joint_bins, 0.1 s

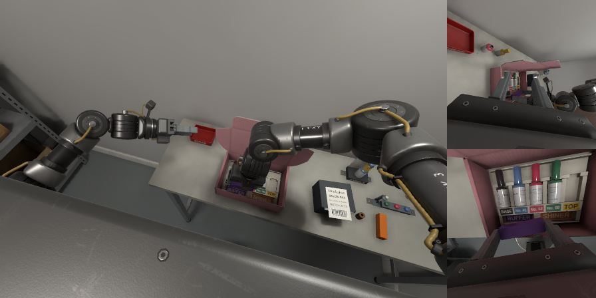R joints 74 -2 -115 91 -59 -22 -5, 415 25 101, 9 11 -99, 10 -99 -11, 89. L joints 9 44 -12 107 -54 2 101, 498 237 239, 45 -79 -42, -25 -56 79, 44. Torso joints 913. Base. Head 15 58. Camera 116 19 795, 52 14 -84, 26 -97 0

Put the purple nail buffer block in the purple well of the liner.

125 123 127 116 126 133 129 198 127 128 128 129 128 128 128 101 128 128 128 128 128 128
